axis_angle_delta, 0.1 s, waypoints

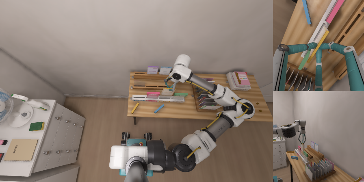R 484 -251 236, -4 0 -100, 100 -1 -4, 1, tips 0 -10 199, 4 4 198, -4 4 198. Base. Camera 66 -7 1062, 43 2 -90, 3 -100 0

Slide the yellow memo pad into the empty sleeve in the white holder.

position: 0.0 0.0 -5.0; rotation: 0.35 0.91 -0.24 0.8; gripper: 1.6; thumb: 0.0 1.8 -0.7; index: -2.0 -1.3 -1.0; middle: 1.9 -1.2 -1.0
base: 0.0 0.0 0.0
